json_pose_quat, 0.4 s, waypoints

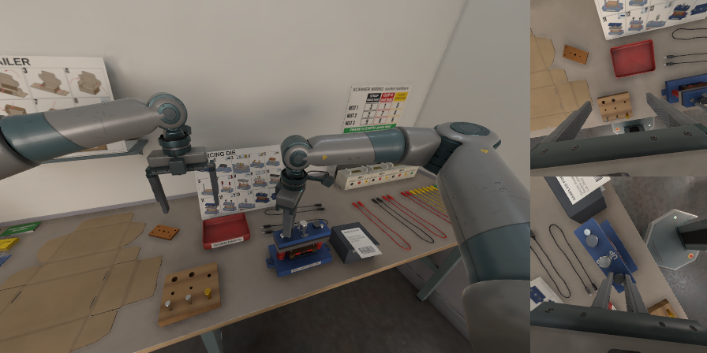R 513 -188 953, 0 0 -100, -78 63 0, 26. L 586 89 1047, 0 0 -100, 0 -100 0, 128. Base. Camera 144 -22 1375, 84 -20 -50, -24 -97 0
{"right": {"position": [0.513, -0.188, 0.953], "rotation": [0.001, -0.432, 0.902, 0.000], "gripper": 0.026}, "left": {"position": [0.586, 0.089, 1.047], "rotation": [0.001, -1.000, -0.001, 0.001], "gripper": 0.128}, "base": [0.000, 0.000, 0.000]}

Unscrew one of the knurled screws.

{"right": {"position": [0.512, -0.188, 0.952], "rotation": [0.001, 0.013, 1.000, -0.001], "gripper": 0.040}, "left": {"position": [0.587, 0.088, 1.046]}}
